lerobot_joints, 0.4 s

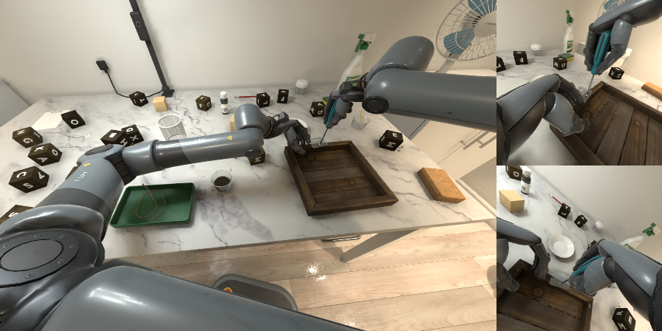R joints 100 75 -92 115 79 -54 52, 614 -143 132, -2 0 -100, 96 27 -2, 1, tips 24 36 122, 25 62 126, 6 46 119, -14 43 56. L joints 52 49 -57 116 50 -40 83, 561 -74 65, -14 -71 -69, -98 22 -3, 34, tips 17 -22 124, 26 -72 125, 6 -72 124, -15 -72 121. Torso joints 440. Base. Head 13 50. Camera 123 17 441, 63 14 -76, 22 -98 0
{"right_j1.pos": 99.8, "right_j2.pos": 75.4, "right_j3.pos": -91.8, "right_j4.pos": 115.0, "right_j5.pos": 79.2, "right_j6.pos": -53.7, "right_j7.pos": 52.0, "right_grip.pos": 1, "right_thumb_x.pos": 24.2, "right_thumb_y.pos": 36.3, "right_thumb_z.pos": 121.7, "right_index_x.pos": 24.9, "right_index_y.pos": 62.2, "right_index_z.pos": 125.6, "right_middle_x.pos": 5.6, "right_middle_y.pos": 46.2, "right_middle_z.pos": 119.0, "right_ring_x.pos": -13.6, "right_ring_y.pos": 43.2, "right_ring_z.pos": 56.2, "left_j1.pos": 52.1, "left_j2.pos": 49.3, "left_j3.pos": -57.2, "left_j4.pos": 116.0, "left_j5.pos": 50.4, "left_j6.pos": -40.3, "left_j7.pos": 82.9, "left_grip.pos": 35, "left_thumb_x.pos": 16.7, "left_thumb_y.pos": -21.6, "left_thumb_z.pos": 123.5, "left_index_x.pos": 25.8, "left_index_y.pos": -72.2, "left_index_z.pos": 124.5, "left_middle_x.pos": 5.6, "left_middle_y.pos": -72.1, "left_middle_z.pos": 124.5, "left_ring_x.pos": -14.9, "left_ring_y.pos": -72.4, "left_ring_z.pos": 120.7, "t1.pos": 440.2, "forward.pos": 0.0, "left.pos": 0.0, "turn_left.pos": 0.0, "pan.pos": 12.6, "tilt.pos": 49.6}

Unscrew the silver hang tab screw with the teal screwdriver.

{"right_j1.pos": 105.0, "right_j2.pos": 61.7, "right_j3.pos": -95.6, "right_j4.pos": 110.7, "right_j5.pos": 72.8, "right_j6.pos": -83.3, "right_j7.pos": 104.9, "right_grip.pos": 1, "right_thumb_x.pos": 22.8, "right_thumb_y.pos": 52.1, "right_thumb_z.pos": 115.9, "right_index_x.pos": 22.8, "right_index_y.pos": 45.0, "right_index_z.pos": 119.5, "right_middle_x.pos": 5.6, "right_middle_y.pos": 46.5, "right_middle_z.pos": 119.5, "right_ring_x.pos": -13.5, "right_ring_y.pos": 43.2, "right_ring_z.pos": 56.2, "left_j1.pos": 52.0, "left_j2.pos": 48.8, "left_j3.pos": -57.8, "left_j4.pos": 114.9, "left_j5.pos": 51.4, "left_j6.pos": -40.2, "left_j7.pos": 82.6, "left_grip.pos": 36, "left_thumb_x.pos": 17.0, "left_thumb_y.pos": -20.9, "left_thumb_z.pos": 123.7, "left_index_x.pos": 26.0, "left_index_y.pos": -72.1, "left_index_z.pos": 124.5, "left_middle_x.pos": 5.6, "left_middle_y.pos": -72.0, "left_middle_z.pos": 124.5, "left_ring_x.pos": -14.9, "left_ring_y.pos": -76.9, "left_ring_z.pos": 122.9, "t1.pos": 439.3, "forward.pos": 0.0, "left.pos": 0.1, "turn_left.pos": 0.0, "pan.pos": 12.5, "tilt.pos": 49.6}
